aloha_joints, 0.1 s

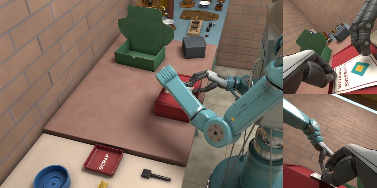R joints -8 16 -54 108 -109 -45 119, 364 -2 102, 81 34 -48, 53 -9 84, 16, tips 15 31 125, 21 62 125, 4 62 125. L joints 34 16 -37 94 58 -62 -36, 478 -6 86, 9 -25 -96, -31 91 -27, 0, tips 14 -48 121, 22 -51 125, 5 -50 124. Torso joints 304. Base. Camera 235 942 849, 28 -72 -64, -94 -33 -5
[0.601, 0.271, -0.647, 1.649, 1.006, -1.081, -0.620, 0.00, 0.014, -0.048, 0.121, 0.022, -0.051, 0.125, 0.005, -0.050, 0.124, -0.147, 0.279, -0.944, 1.878, -1.898, -0.781, 2.070, 0.16, 0.015, 0.031, 0.125, 0.021, 0.062, 0.125, 0.004, 0.062, 0.125, 0.304, 0.000, 0.000, 0.000]

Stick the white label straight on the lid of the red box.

[0.600, 0.270, -0.649, 1.635, 1.005, -1.080, -0.627, 0.00, 0.019, -0.072, 0.108, 0.019, -0.030, 0.114, 0.005, -0.041, 0.119, -0.219, 0.228, -0.811, 2.040, -1.576, -0.600, 1.730, 0.16, 0.015, 0.031, 0.125, 0.021, 0.062, 0.125, 0.004, 0.062, 0.125, 0.304, 0.000, 0.000, 0.000]
